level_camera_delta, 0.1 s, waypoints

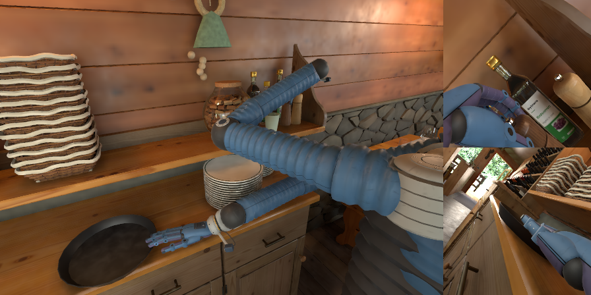R -163 639 540, -47 87 -14, -88 -48 -6, 31, tips 62 120 84, 27 161 111, 4 173 117, -18 163 112. L 332 203 1114, -19 89 43, 35 46 -81, 50, tips 15 -10 145, 23 -75 142, 6 -75 142, -11 -70 137. Camera 1558, -1 39 92, 100 4 0

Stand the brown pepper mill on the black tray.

R500504500498501497499t500500500i500500499m500500501r499490509 L500498501500500499485t501490500i499510498m500506498r500501500
